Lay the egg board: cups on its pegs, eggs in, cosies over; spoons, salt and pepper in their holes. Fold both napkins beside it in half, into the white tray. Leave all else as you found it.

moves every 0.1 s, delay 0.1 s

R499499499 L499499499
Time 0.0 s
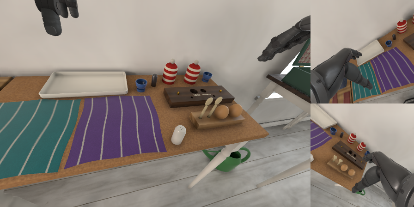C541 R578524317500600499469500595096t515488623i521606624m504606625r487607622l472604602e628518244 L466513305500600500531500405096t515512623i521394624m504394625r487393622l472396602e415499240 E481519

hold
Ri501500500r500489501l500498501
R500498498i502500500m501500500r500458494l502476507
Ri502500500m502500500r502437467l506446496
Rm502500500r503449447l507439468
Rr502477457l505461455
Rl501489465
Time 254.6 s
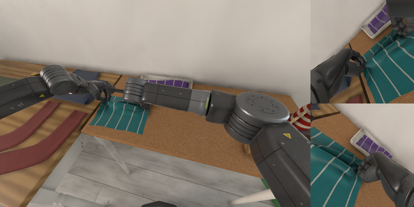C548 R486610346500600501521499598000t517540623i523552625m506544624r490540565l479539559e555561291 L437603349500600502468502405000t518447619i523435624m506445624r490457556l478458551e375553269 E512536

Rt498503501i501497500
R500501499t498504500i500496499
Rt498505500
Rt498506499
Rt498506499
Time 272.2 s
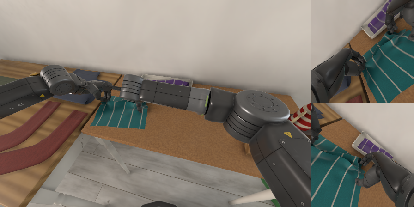C548 R482607346495600503521498598052t515514624i524580625m506581625r490540566l478539559e555560291 L438603349500600502468502405000t519447620i523435625m506445624r490457556l478458551e375553268 E512536

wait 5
R501497499t500501500i500499500m500499500
R501496500t500505500i500495500m500495500
R500496500
R500497500t500505500i500495500m500495500
R500499500t500504500i500495500m500495500
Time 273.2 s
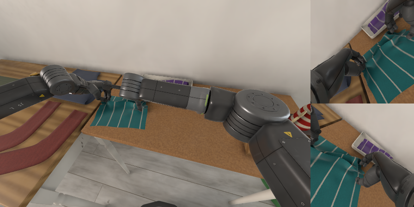C547 R482604348495600503522498598042t515518624i524575625m506576625r490540566l478539559e553557293 L437601352500600502467502406000t519447620i523435625m506445624r490457556l478458551e373551272 E512536

R501501501t500504500i500495500m500495500
R501504500i500495500m500495500
R501506499t500504500i500495500m500495500
R500506499t500504500i500495500m500495500
R500506499t500504500i500495500m500495500
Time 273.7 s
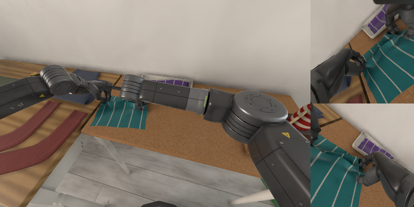C547 R482607348495600503522498598029t515524624i524567625m506568625r490540566l478539559e553558292 L437601352500600502467502406000t519447620i523435625m506445624r490457556l478458551e373551272 E512536

R501503499t500504500i500495500m500495500
R501502499t500504500i500495500m500495500
Rt500504500i500495500m500495500
Rt500504500i500495500m500495500
Rt500505500i500495500m500495500
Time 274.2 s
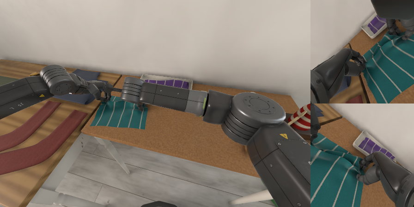C547 R482608349495600503522498598016t515529624i524560626m506561626r490540566l478539559e553559292 L437601352500600502467502406000t519447620i523435625m506445624r490457556l478458551e373551272 E512536

Rt500505500i500495500m500494500
Rt499505500i500494500m500494500
Rt499505500i500494500m500494499
Rt500505500i500494499m500493499
Rt500505500i500494499m500493499
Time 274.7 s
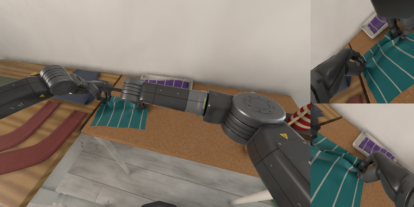C548 R482610347495600503521498598002t515536625i524551626m507554626r490540566l478539559e554561291 L438603349500600502468502405000t519447620i523435625m506445624r490457556l478458551e375553268 E512536

Rt500506500i500495499
Rt500507500m500494500
Ri499498499m499498499
Rt501517494i497492497m499492496r500501498l501500499
Rt503528489i495488495m498486493r500500497l501500497
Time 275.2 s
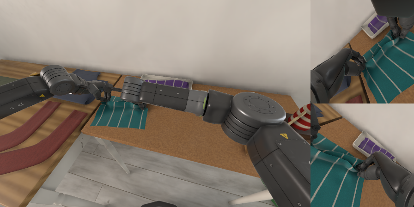C548 R482610347495600503521498598000t514537626i525549625m507552627r490540566l478539559e554561291 L437603349500600502468502405000t519447620i523435625m506445624r490457556l478458551e375553269 E512536

Rt504534484i494485493m498482490
Rr500500497
Rr500500497l501500498
Rr500500497l501501498
Rr500500497l500501498
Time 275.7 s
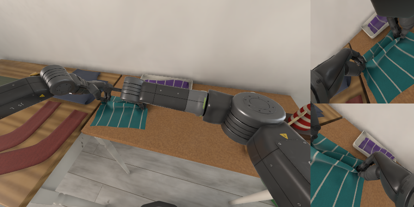C547 R482608349495600503522498598000t514537626i525547625m506550626r491540561l479540555e553559292 L437601352500600502467502406000t519447620i523435625m506445624r490457556l478458551e373551272 E512536

Rr500500497l500500498
Rl500500498
Rr500501498l500501498
hold
Rr499501498l500501499
Rr499501499l500501499
hold
Rr500502499
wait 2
R502498498
R503495498
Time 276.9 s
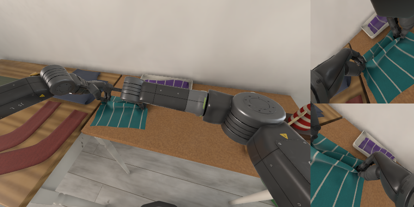C548 R482610347495600503521498598000t514537626i525547625m506550626r490543556l478542551e554561291 L438603349500600502468502405000t519447620i523435625m506445624r490457556l478458551e375553268 E512536

R505492497500500499500e502492501
R506489496
R507488495500500498500
R507489494499500498500
R506490495499500497500
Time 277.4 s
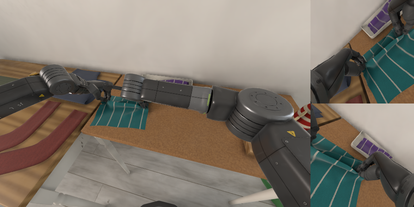C547 R484604347497600503522498598000t513539625i525547625m505550626r490543556l478542551e555555293 L437601351500600502467502406000t519447620i523435625m506445624r490457556l478458551e373551271 E512536

R505491495
R503494496500500498500
hold
hold
Lm499511495
